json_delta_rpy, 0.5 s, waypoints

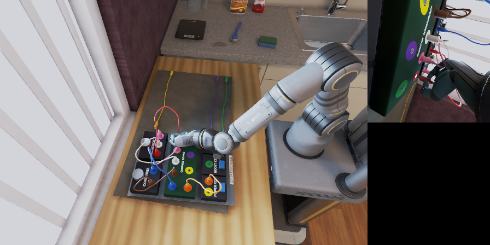R 538 66 972, 40 -73 -55, 88 47 2, 2, tips 15 28 90, 16 46 91, 6 38 53. Base. Camera 448 507 1623, 9 -61 -79, -99 -14 -1

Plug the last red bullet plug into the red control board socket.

{"arm": {"position": {"x": -0.5, "y": -0.9, "z": -5.7}, "rotation": {"roll": -0.1, "pitch": 0.0, "yaw": 0.0}, "grip": 0.00, "thumb": {"thumb_x": 1.3, "thumb_y": 13.1, "thumb_z": -6.6}, "index": {"index_x": 2.6, "index_y": -10.8, "index_z": -6.7}, "middle": {"middle_x": 0.0, "middle_y": 0.0, "middle_z": -0.1}}}
